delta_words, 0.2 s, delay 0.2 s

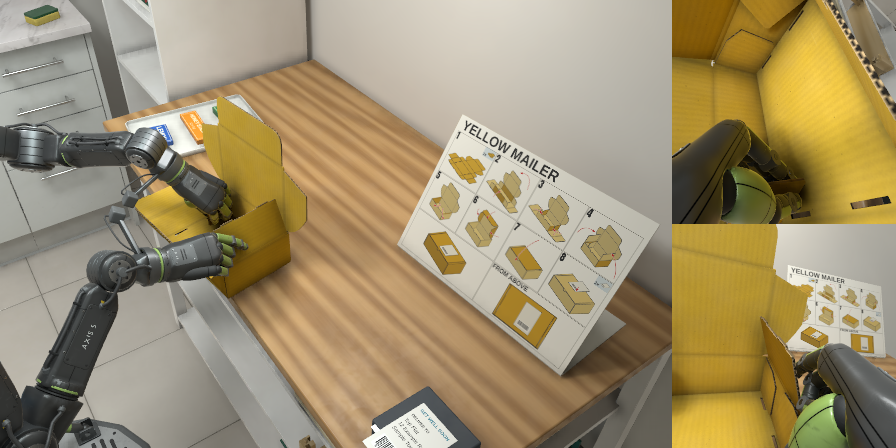R -220 813 866, 28 77 57, 90 -42 14, 66, tips 15 -12 123, 15 96 126, 6 44 75, -10 40 66, -22 39 60. L -266 881 1064, 13 90 41, -87 -10 48, 1, tips 14 -34 125, 21 -48 125, 4 -52 124, -12 -47 121, -27 -49 109. Base. Camera 1761, 0 65 76, 100 0 0

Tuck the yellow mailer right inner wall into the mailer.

R right 9 away 3 ccw 3 close 15t502503501i502497501m499500500r501500500l501499499 L left 2 down 5 near 2 tipleft 1 close 1t500486496i499507497m500500500r500500500l500500500
